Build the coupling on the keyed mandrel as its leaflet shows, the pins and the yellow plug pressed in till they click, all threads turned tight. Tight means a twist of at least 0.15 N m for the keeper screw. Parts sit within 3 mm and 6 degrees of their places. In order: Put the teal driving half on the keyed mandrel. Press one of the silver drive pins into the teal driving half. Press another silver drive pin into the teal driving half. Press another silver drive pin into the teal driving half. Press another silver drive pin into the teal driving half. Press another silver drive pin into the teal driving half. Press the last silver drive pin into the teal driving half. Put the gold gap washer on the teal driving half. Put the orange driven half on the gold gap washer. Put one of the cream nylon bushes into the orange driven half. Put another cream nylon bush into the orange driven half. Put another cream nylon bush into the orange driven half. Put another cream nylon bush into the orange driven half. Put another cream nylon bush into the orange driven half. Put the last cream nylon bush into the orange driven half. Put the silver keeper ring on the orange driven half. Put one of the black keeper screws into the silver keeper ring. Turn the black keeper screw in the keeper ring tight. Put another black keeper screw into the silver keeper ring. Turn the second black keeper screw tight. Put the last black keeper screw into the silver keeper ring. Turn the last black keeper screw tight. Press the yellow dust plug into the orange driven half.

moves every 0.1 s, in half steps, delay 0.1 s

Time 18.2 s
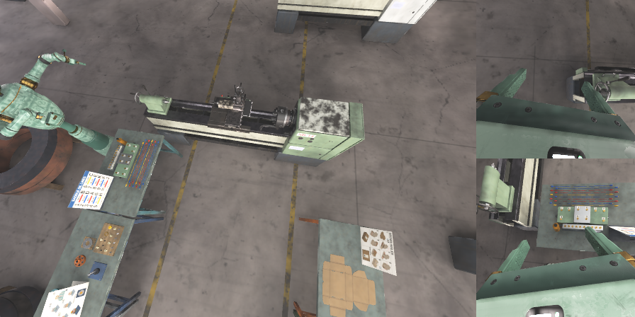C572 R040841470557582504508500400110e000809418 L030841668520582554594500465110e000816656

B500515500
B499517500
B499518500
B500520500
B500522500
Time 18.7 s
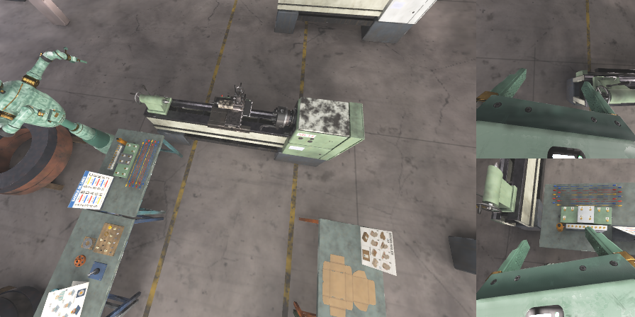C572 R042841479557582504508500400110e000809426 L031841677520582554594500465110e000816664

B499524500
B499526500
B499527500
B499529500
B499531500
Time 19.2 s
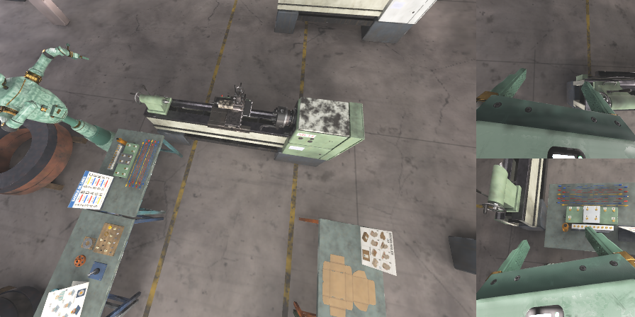C572 R044841492557582504508500400110e000809439 L033841690520582554594500465110e000816677

B500532500
B500534500
B499536500
B499537500
B499538500
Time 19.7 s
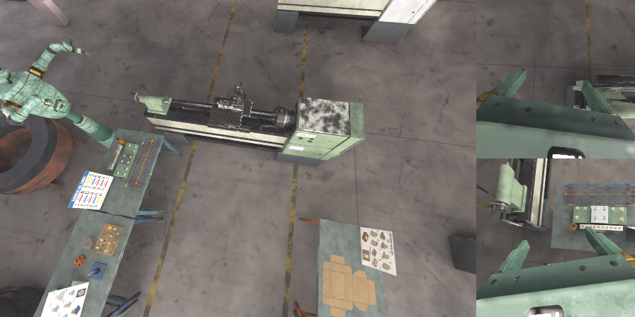C572 R047841512557582504508500400110e000809461 L037841710520582554594500465110e000816699

B499540500
B499541500
B499542500
B498543500
B498544499
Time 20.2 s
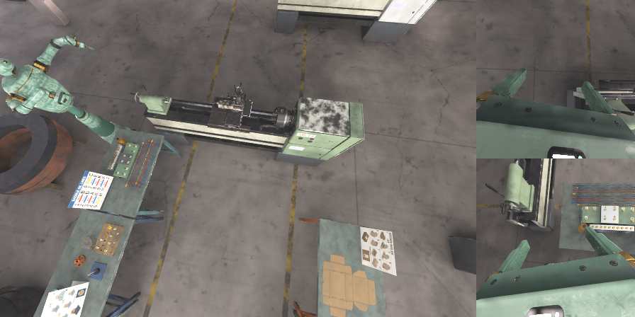C572 R050841532557582504508500400110e000809478 L040841730520582554594500465110e000816716

B499545499
B499546500
B499547500
B499548500
B499549500
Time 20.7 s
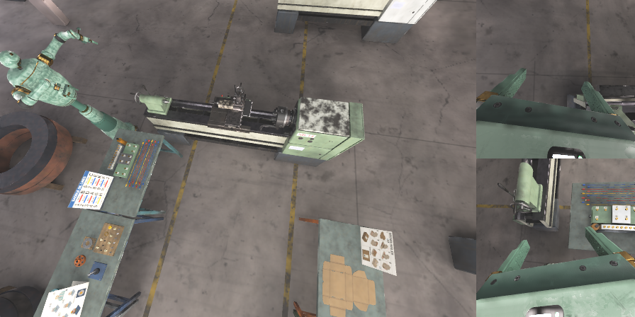C572 R054841559557582504508500400110e000809507 L044841757520582554594500465110e000816746

B499550500
B498550500
B498550500
B499550500
B499551500
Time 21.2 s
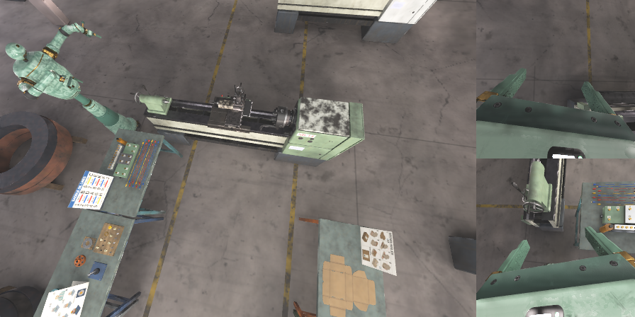C572 R058841583557582504508500400110e000809529 L048841781520582554594500465110e000816767

B499551500
B499551500
B498551500
B498551500
B499551499
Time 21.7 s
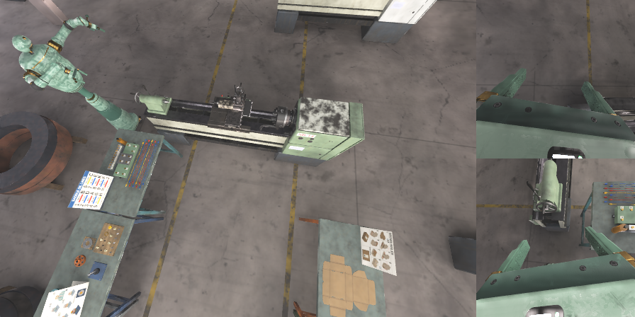C572 R062841611557582504508500400110e000809556 L052841809520582554594500465110e000816794

B499551499
B499551500
B499551500
B498550500
B498549500
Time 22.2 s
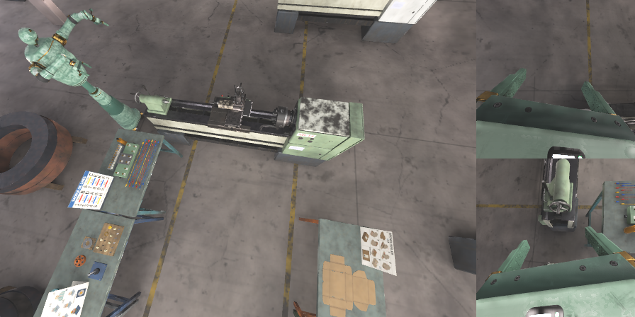C572 R067841638557582504508500400110e000809583 L057841836520582554594500465110e000816822

B499549500
B499548500
B499547500
B499546500
B499545500
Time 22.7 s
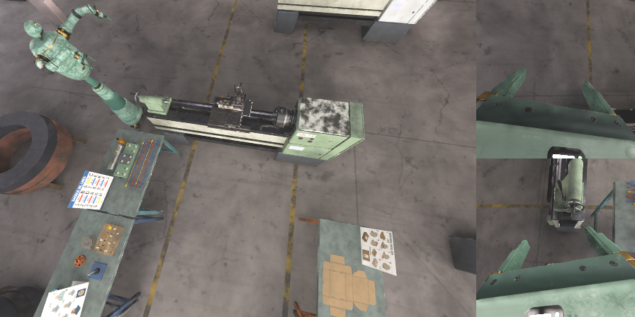C572 R071841663557582504508500400110e000809609 L061841861520582554594500465110e000816848

B498545500
B498544500
B499543500
B499541500
B499540499
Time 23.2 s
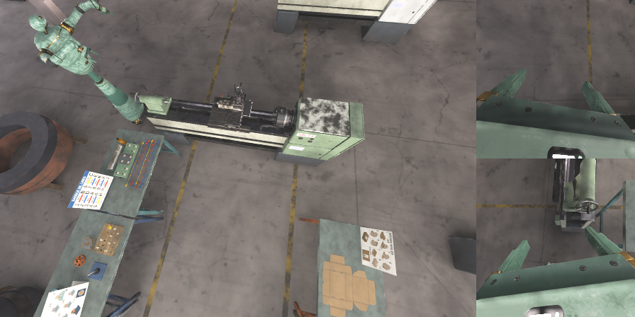C572 R074841687557582504508500400110e000809633 L064841885520582554594500465110e000816871

B499539499
B499537500
B499535500
B499534500
B499533500
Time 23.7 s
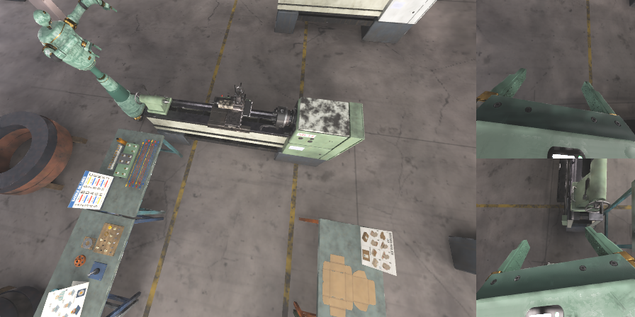C572 R077841707557582504508500400110e000809653 L068841905520582554594500465110e000816891

B499532500
B500530500
B500528500
B499526500
B499524500
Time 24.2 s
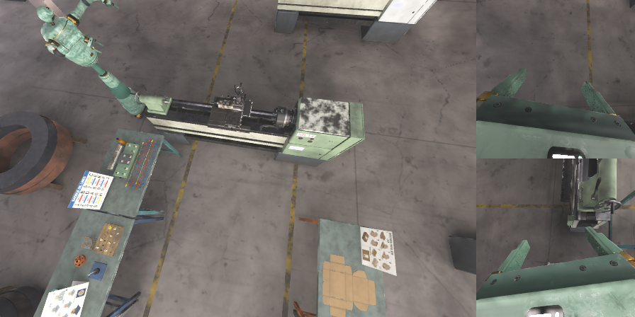C572 R080841723557582504508500400110e000809670 L071841921520582554594500465110e000816908

B499522500
B499521500
B500519500
B500517500
B500515500
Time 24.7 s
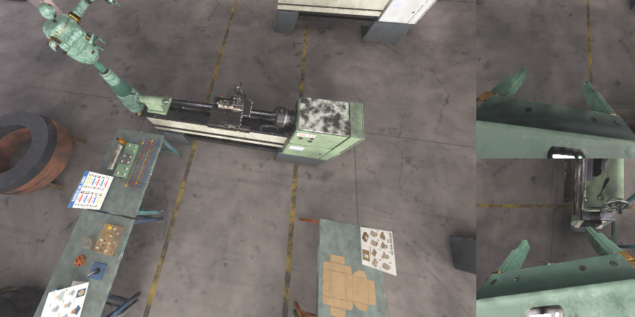C572 R081841734557582504508500400110e000809681 L072841932520582554594500465110e000816920

B500513500
B499510500
B499508500
B500507500
B500505500
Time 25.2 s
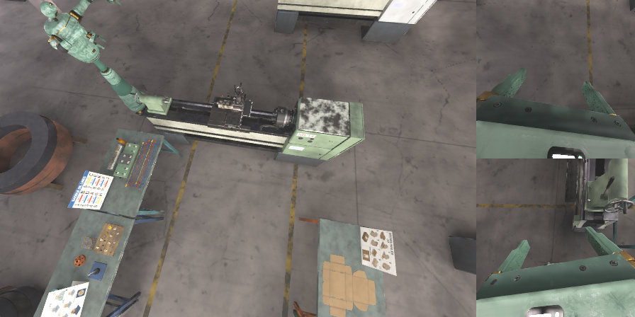C572 R082841740557582504508500400110e000809689 L073841938520582554594500465110e000816927

B500503500
hold
B500501499
B500503497
B500505496
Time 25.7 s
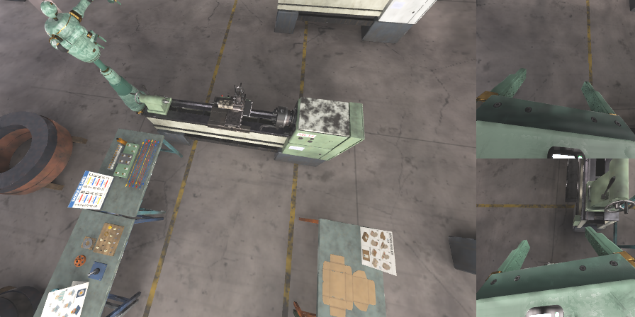C572 R083841741557582504507500400110e000809689 L074841939520582554593500464110e000816928

B500507495
B500509493
B499511491
B499513490
B500515489
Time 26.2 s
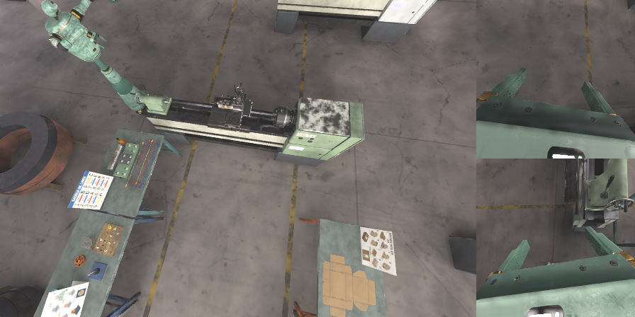C572 R082841742557582502505500400110e000809692 L078841940521582553593500462110e000816931

B500517487
B500519486
B500520485
B499522483
B499524481
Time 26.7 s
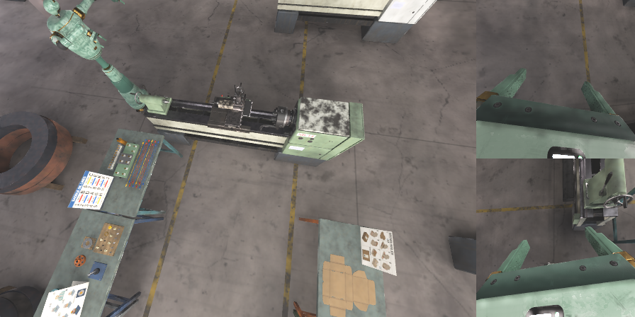C572 R081841745557582499500500400110e000809699 L087841943524582552590500457110e008816937

B500526480
B500527479
B499529478
B499531477
B500532476
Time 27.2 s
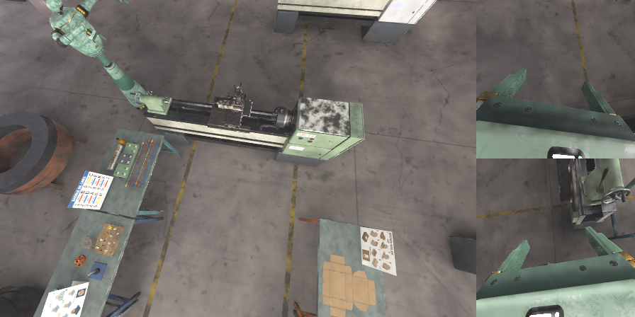C572 R079841749557582495492500400110e000809710 L101841946528582550587500450110e021816946

B500534474
B500535473
B500536472
B500538472
B499540470
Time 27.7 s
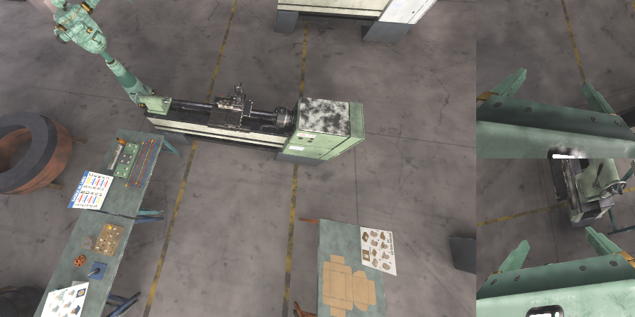C572 R077841754556582489482500402110e000809724 L119841948533582547581500442110e039816956

B499541469
B500541468
B500543468
B500544467
B500544466
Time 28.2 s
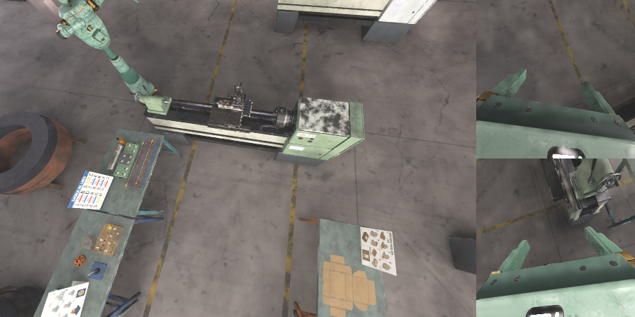C572 R075841762555582483470500405110e000809742 L140841949538582543574500433110e061816967

B500546465
B500547464
B500547464
B500548464
B500549463
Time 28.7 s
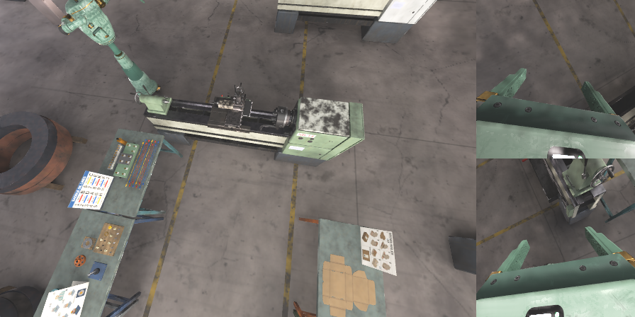C572 R075841770552582476458500409110e000809763 L164841947544582537564500423110e088816974

B500549462
B500550462
B500550462
B500550462
B500551461
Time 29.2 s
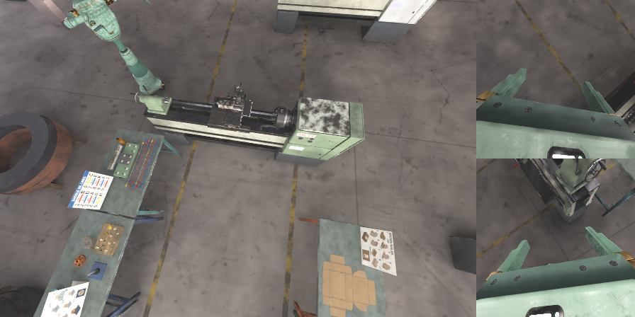C572 R075841778548582468445500416110e000809785 L189841941549582530553500415110e117816979

B500551461
B500551461
B500552461
B500551461
B500551461
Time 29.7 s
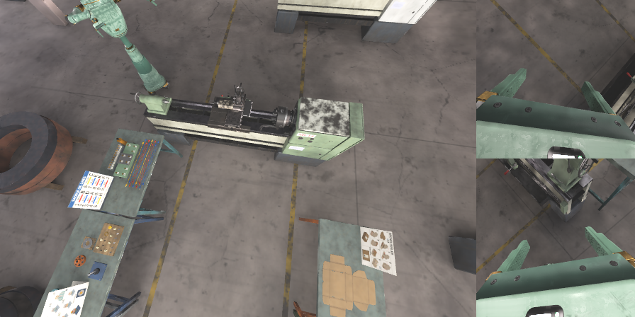C572 R077841786543582462434500425110e000809808 L213841931552582523540500408110e148816979

B500551462
B500551462
B500550461
B500550462
B500550462
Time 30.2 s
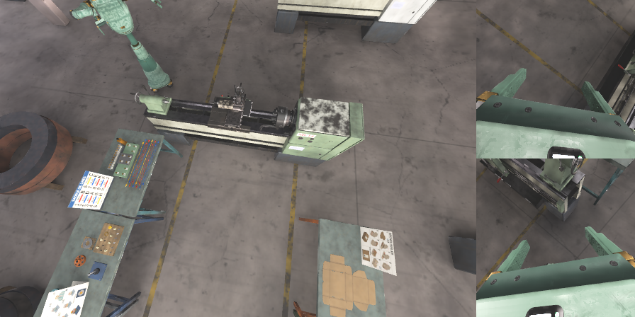C572 R080841795537582456423500436110e000809829 L236841918555582515526500403110e178816975

B500549463
B500548463
B500548464
B500547465
B500546465
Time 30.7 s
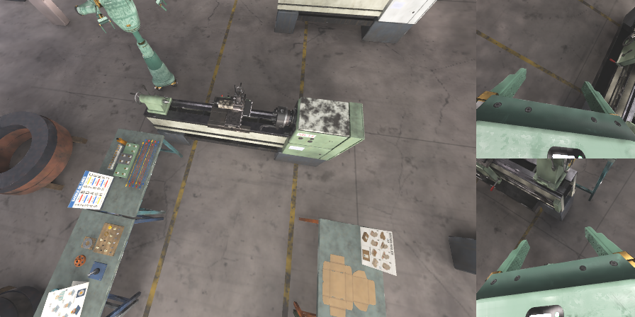C572 R085841802530582451415500448110e002809852 L257841901557582507511500401110e212816965

B500545465
B500544466
B500543467
B500542468
B500541469
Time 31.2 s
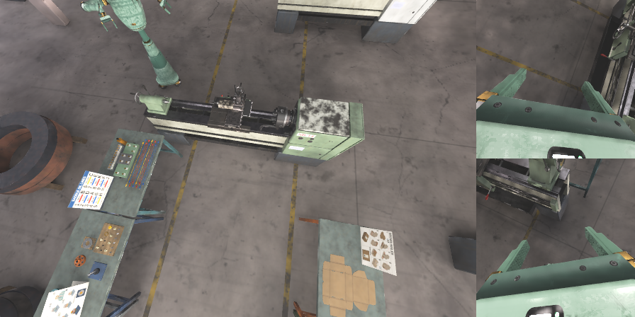C572 R089841808524582448409500458110e011809866 L271841885557582500500500400110e231816956

B500540470
B500538471
B500537472
B499536473
B499534474
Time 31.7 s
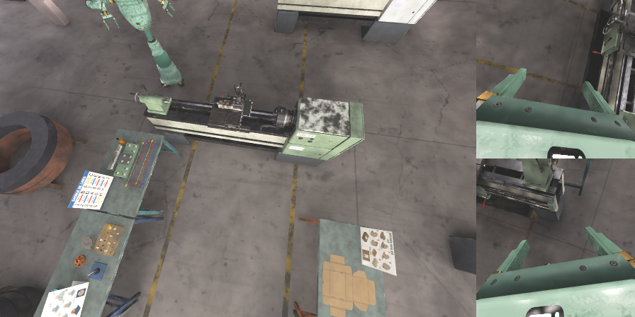C572 R094841813517582445405500469110e024809881 L284841868557582493487500401110e255816941

B500532475
B500531476
B499530477
B499528479
B500527480
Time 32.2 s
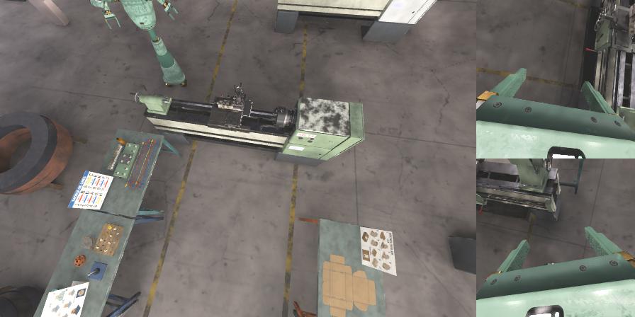C572 R098841816512582444402500478110e035809890 L292841854556582488479500402110e270816930

B500525482
B500523483
B500521484
B499519485
B499517487
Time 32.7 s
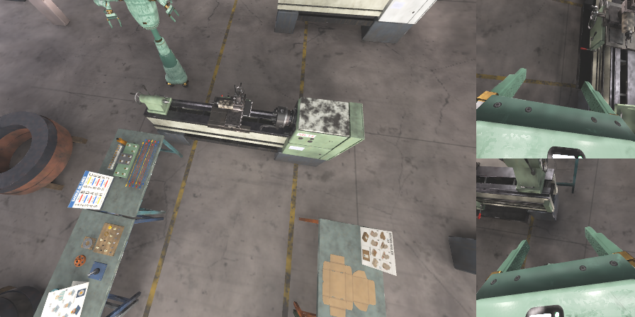C572 R101841818509582443401500484110e041809895 L297841845555582485473500404110e278816922

B500515488
B500514489
B500512491
B500510493
B500508494
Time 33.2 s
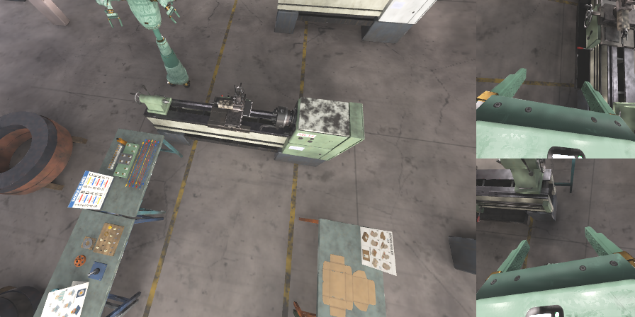C572 R103841819507582443401500488110e047809899 L300841838555582483469500405110e285816916

B500506495
B500504497
hold
hold
hold
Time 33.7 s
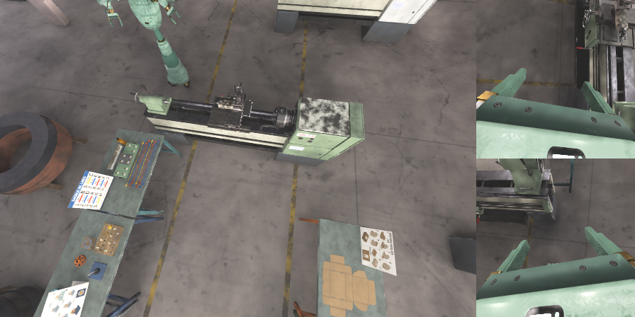C572 R103841820506582443401500489110e049809900 L301841836554582482468500405110e287816914

B500501500
B500502500
B500504500
B500507500
B500509500
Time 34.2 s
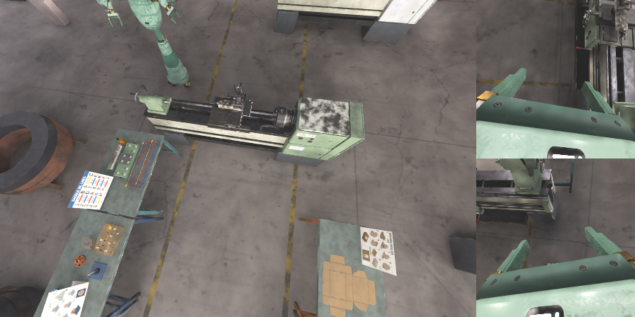C572 R104841820506582443401500489110e050809900 L302841836554582482468500405110e288816913

B500511500
B500514500
B501516500
B501518500
B500520500
